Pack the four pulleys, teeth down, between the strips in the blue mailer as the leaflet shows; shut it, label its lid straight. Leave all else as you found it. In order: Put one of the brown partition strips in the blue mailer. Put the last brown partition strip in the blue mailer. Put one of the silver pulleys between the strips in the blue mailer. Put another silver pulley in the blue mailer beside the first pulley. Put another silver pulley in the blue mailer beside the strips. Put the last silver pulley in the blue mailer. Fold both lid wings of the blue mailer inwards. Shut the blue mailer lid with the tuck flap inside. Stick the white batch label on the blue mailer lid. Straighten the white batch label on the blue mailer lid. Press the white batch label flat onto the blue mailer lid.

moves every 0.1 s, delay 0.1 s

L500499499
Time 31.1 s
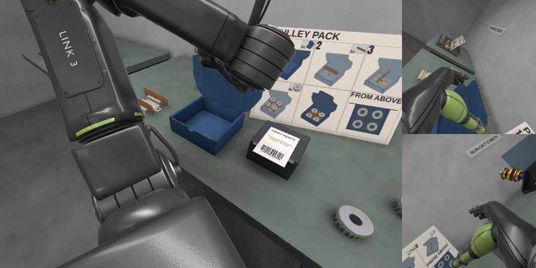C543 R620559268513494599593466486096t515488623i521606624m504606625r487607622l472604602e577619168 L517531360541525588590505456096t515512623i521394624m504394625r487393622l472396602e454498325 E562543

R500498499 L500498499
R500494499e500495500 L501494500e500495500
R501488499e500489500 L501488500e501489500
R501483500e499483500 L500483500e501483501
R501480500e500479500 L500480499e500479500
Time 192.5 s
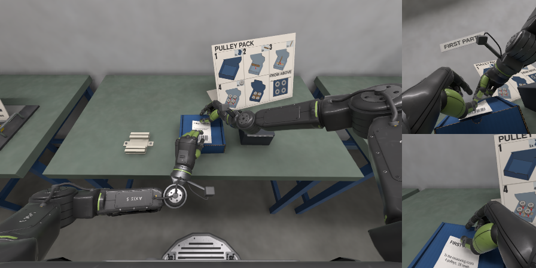C551 R501631370427567512500482598008t515530624i516562625m507544574r490540566l478539559e588560306 L502624339541542581512586450005t515468625i516438625m506457574r490460566l478461560e410612278 E500552

hold
hold
R501508499t487498499 L495496490
R501507498 L488491481e485496493
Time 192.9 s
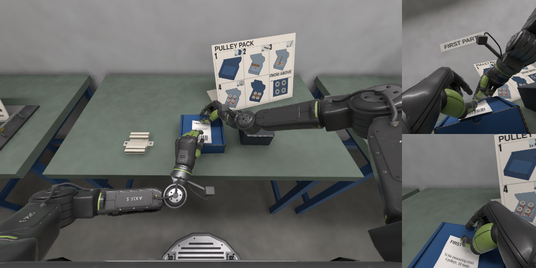C551 R501631370427567512500482598007t515531624i516562625m507544574r490540566l478539559e588560306 L502624339541542581512586450005t515468624i516438625m506457574r490460566l478461560e410612278 E500552

R500506498t487498500 L474484480e472487490
R501505497 L461477484e461478487
R501505495t488497500 L455475486e456473483
R501506491500499499500 L456476487e458470481
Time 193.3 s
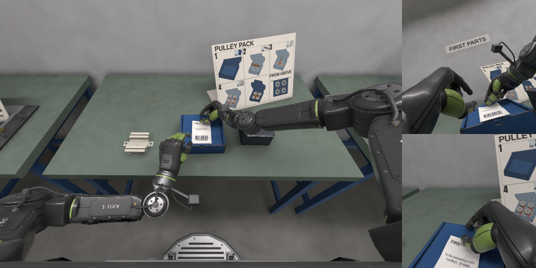C551 R501630369427568512500482598005t514532624i516562625m507544574r490540566l478539559e588559306 L489616331541542581512586450005t515468624i516438625m506457574r490460566l478461560e399607273 E500552

R501506484t489495500 L465480489501500500500
R502505477t490492500 L476485492
R502505474t492488501 L489491495
R502506474t493486502 L497496498
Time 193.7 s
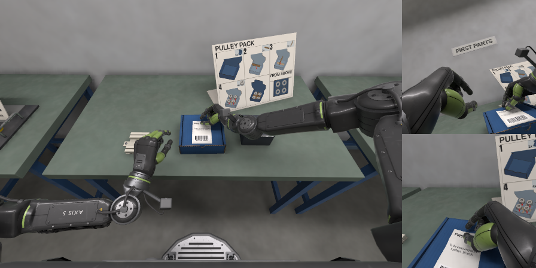C551 R502631363427568512499482598000t512539622i516562625m507544574r490540566l478539559e590558304 L475609327541542581511586450005t515468624i516438625m506457574r490460566l478461560e385596266 E500552

R501505474t494485503
R501505474499500499500t494484503
R500506474t495483503
R500506473t494482503
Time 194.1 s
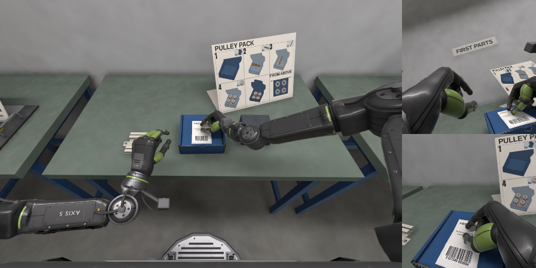C551 R502631354428568513500482598001t513537623i516562625m507544574r490540566l478539559e593557303 L475608327541541581512586450005t515468624i516438625m506457574r490460566l478461560e384595265 E500552

R500505473t494482502
R500505475t494483502
R500505484t494484501
Rt493486501
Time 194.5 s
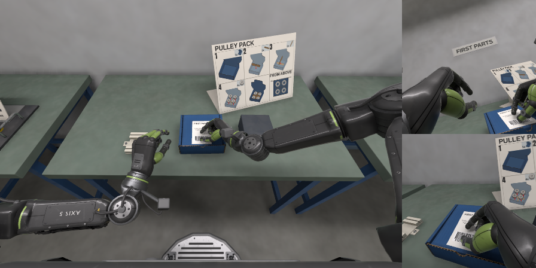C551 R502631345428568512500482598007t515531624i516562625m507544574r490540566l478539559e595556302 L475608327541541581512586450005t515468624i516438625m506457574r490460566l478461560e384595265 E500552

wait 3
Rt492488501
L501499498
Rt491489501 L501499497
L501499497
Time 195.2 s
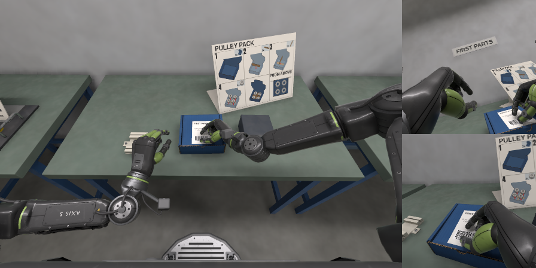C551 R502631345428568512500482598008t516530624i516562625m507544574r490540566l478539559e595557302 L475608327541541581512586450005t515468624i516438625m506457574r490460566l478461560e384595265 E500552

Rt491490501
hold
Rt492491501
R500501496t492481501i500510500 Lt500509500i499491500
R500489496t492473500i499515500 Lt500516500i499485500
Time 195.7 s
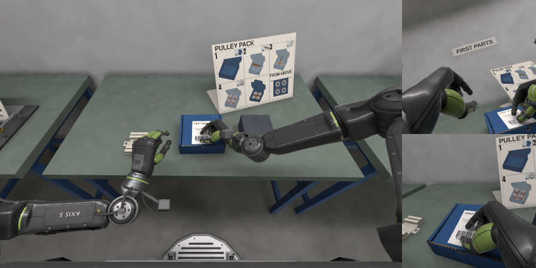C551 R502631345428568512500482598008t516530624i516562625m507544574r490540566l478539559e595557302 L475608326541541581512586450005t515468624i516438625m506457574r490460566l478461560e384595265 E500552

R505478499t493472499
R518475507t500489499
R532481513t505507500i500502500
R540489517t506512500
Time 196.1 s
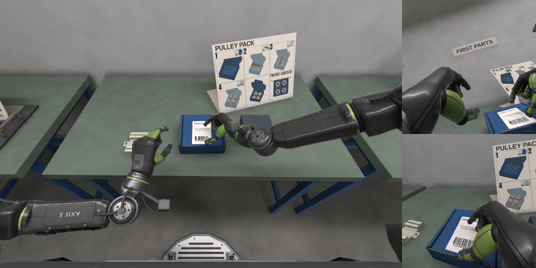C551 R507623346428569512499483599041t510504624i515576625m507544574r490540566l478539559e599550300 L475608326541541581512586450028t515483625i515424625m506457574r490460566l478461560e384595265 E500552

R544494519t504510500
R546496520
R545496520t501502500
R544496520
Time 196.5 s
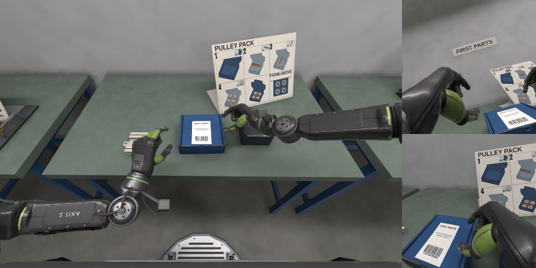C551 R526621355428569511499483599029t514516625i515576625m507544574r490540566l478539559e611550290 L475608326541541581512586450029t515484624i515423625m506457574r490460566l478461560e384595265 E500552

R544496520
R543497519
R540497517
R531498512
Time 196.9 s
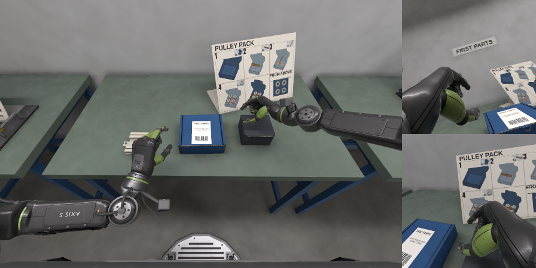C551 R544620364428569511499483599029t515516625i515576625m507544574r490540566l478539559e619559279 L475608326541541581512586450029t515484624i515423625m506457574r490460566l478461560e384595265 E500552

R519498507
R508498503
hold
hold
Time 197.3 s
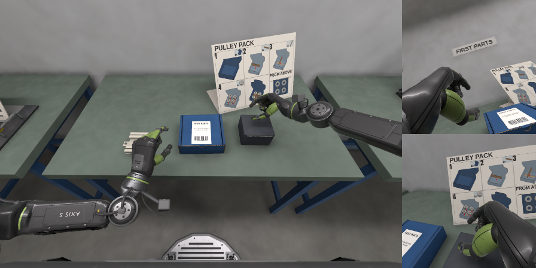C551 R551620367428569511499483599029t515516625i515576625m507544574r490540566l478539559e621566275 L475608326541541581512586450029t515484624i515423625m506457574r490460566l478461560e383595265 E500552

R485500499t500502500i500498500
R470501499t500512500i500488500
R457502499
R452503499500499500500t500512500i500489500
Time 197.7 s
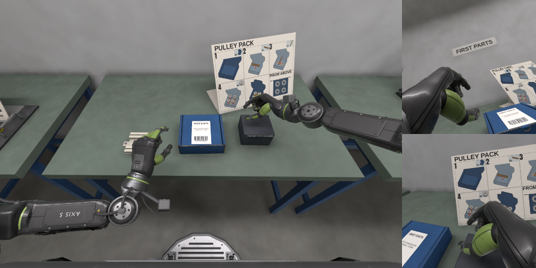C551 R543621367428568511500483599020t515522625i515570626m507544574r490540566l478539559e619564278 L475608326541541581512586450029t515484624i515423625m506457574r490460566l478461560e383595265 E500552

R451504498t500505500e473483531
R451504498t500500499i500499500e469485532
R451504498t500507498i501492498m500500499r500500499l500500499
R451505497t500502500i500499500m499500500r501500500l501500500
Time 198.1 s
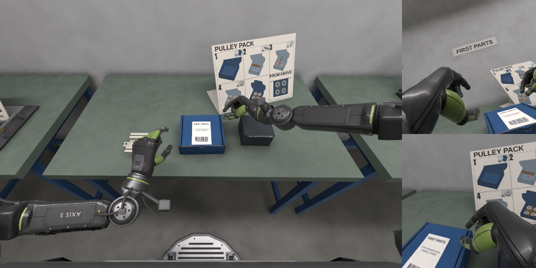C551 R522623366428568510498483599009t515529624i515563625m507544574r490540566l478539559e608555292 L475608326541542581512586450029t515484624i515423625m506457574r490460566l478461560e384594265 E500552

R451502498r500500501
R453505498r500500501l500500501
R461505499
R472507498
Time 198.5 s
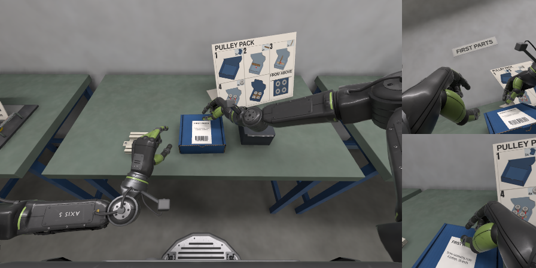C551 R502625366428569510498483599006t515532625i515561625m506544574r490540567l479539560e592552304 L475608326541541581512586450029t515484624i515423625m506457574r490460566l478461560e384595265 E500552

R483509498
R491510498
R495510499
R497510499
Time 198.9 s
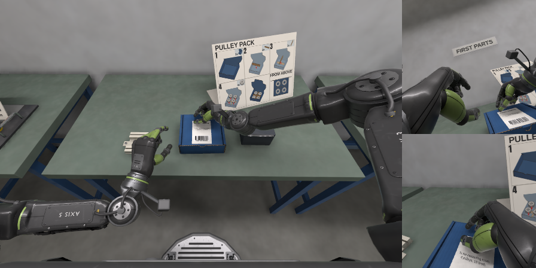C551 R495629366428569511498483599006t515531625i515561625m506544574r490540567l478539560e584554307 L475608326541541581512586450029t515484624i515423625m506457574r490460566l478461560e384595265 E500552

R502506499
R509504499t498499500
R515502500t496498500
R519501499t495497500
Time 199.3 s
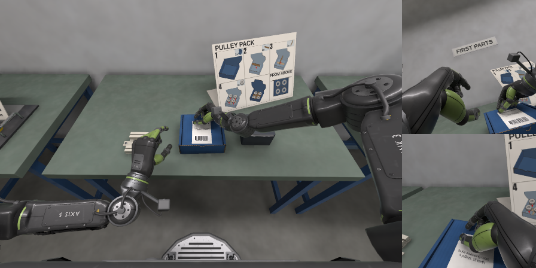C551 R496631366428568511498483598004t519533624i515561625m506544574r490540567l478539560e584557307 L475608326541541581512586450029t515484624i515423625m506457574r490460566l478461560e384595265 E500552

R521501499t494497500
R520502498t493497500
R520502498
R520501499t492497500
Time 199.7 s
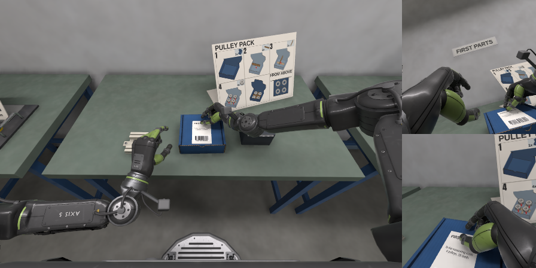C551 R504631366428568511498483598005t519533624i515561625m506544574r490540567l478539560e590558305 L475608326541541581512586450029t515484624i515423625m506457574r490460566l478461560e384595265 E500552

R520498499t491496501
R519493499
R520480499t492497501
R523469499
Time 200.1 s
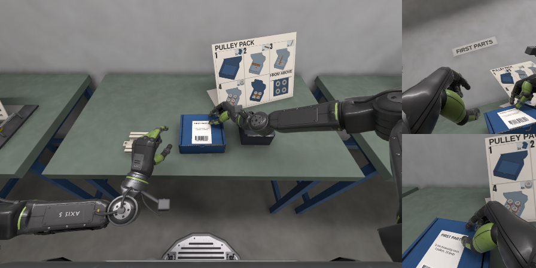C551 R511629366428569511498483599008t511530625i515561625m506544574r490540567l478539560e596557301 L475608326541541581512586450029t515484624i515423625m506457574r490460566l478461560e384595265 E500552

R531468499t503501500
R539476499t506502500
R545483500
R548487500
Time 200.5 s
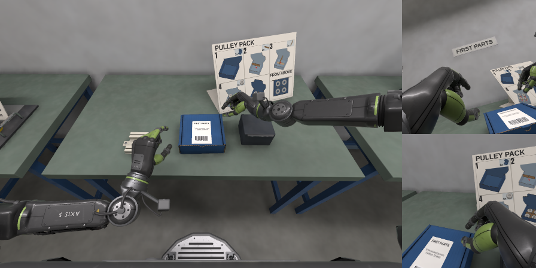C551 R526617366428569511499483599008t513530625i515562625m506544574r490540567l478539560e607550293 L475608326541541581512586450029t515484624i515423625m506457574r490460566l478461560e384595265 E500552

R549489500
R547489500
R538490499
R528493499
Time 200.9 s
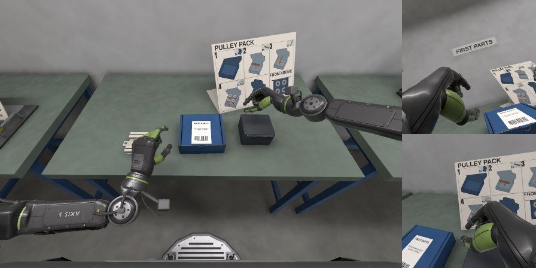C551 R546613367428569511499483599007t515531625i515562625m506544574r490540567l478539560e619556280 L475608326541541581512586450029t515484624i515423625m506457574r490460566l478461560e383595265 E500552

R514496500
hold
hold
L499499499
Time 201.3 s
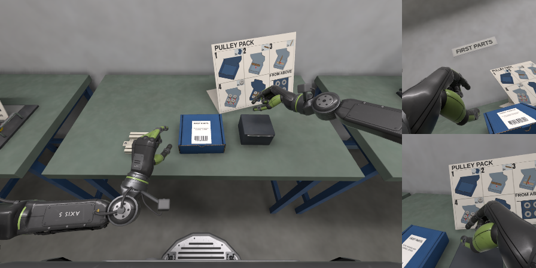C551 R552612367428569511499483599007t515531625i515562625m506544574r490540567l478539560e622559275 L475608326541541581512586450029t515484624i515423625m506457574r490460566l478461560e383595265 E500552

hold
R499498498
Rt500490499i499512500
Rt500486499i499515500
hold
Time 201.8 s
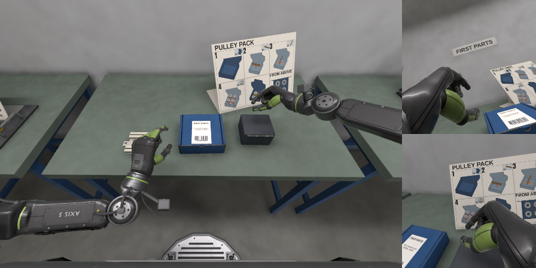C551 R551612367428569511498483599009t515529625i515563626m506544574r490540567l478539560e622559275 L475608326541541581512586450029t515484624i515423625m506457574r490460566l478461560e383595265 E500552

Rt500493500i500507500
Ri500502500
hold
hold
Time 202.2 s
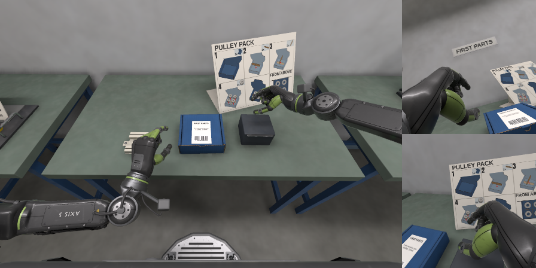C551 R551612367428569511498483599029t515517624i515577626m506544574r490540567l478539560e622559275 L475608326541541581512586450029t515484624i515423625m506457574r490460566l478461560e383595265 E500552

hold
hold
hold
hold
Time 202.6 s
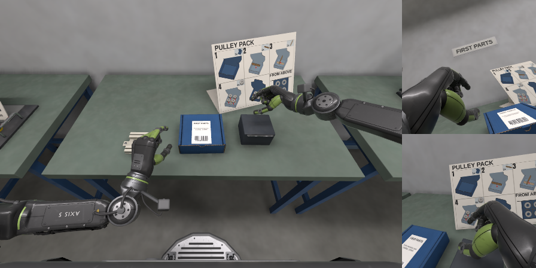C551 R551612367428569511498483599029t515516624i515577626m506544574r490540567l478539560e622559275 L475608326541541581512586450029t515484624i515423625m506457574r490460566l478461560e383595265 E500552

hold
hold
hold
hold
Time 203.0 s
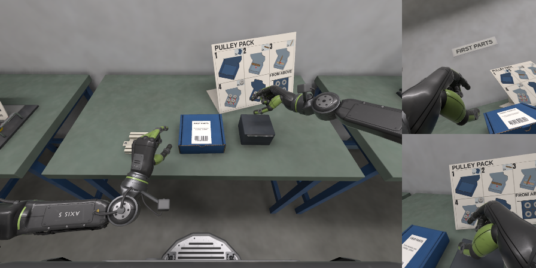C551 R551612367428569511498483599029t515516624i515577626m506544574r490540567l478539560e622559275 L475608326541541581512586450029t515484624i515423625m506457574r490460566l478461560e383595265 E500552

done
